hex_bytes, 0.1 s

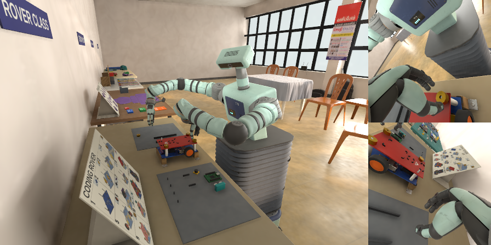R -208 429 1140, 1 100 -1, -9 -1 -100, 36, tips 13 15 104, 20 63 105, 5 64 105. L 49 434 951, 0 100 0, -49 0 -87, 34, tips 13 -16 104, 20 -63 105, 5 -63 105. Base. Camera 560, 0 35 94, 100 1 0

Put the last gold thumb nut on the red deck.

6CB74F8E97F87F18338B080080080080080080080080080080080080080080080093C800800800800800800800800800800800800
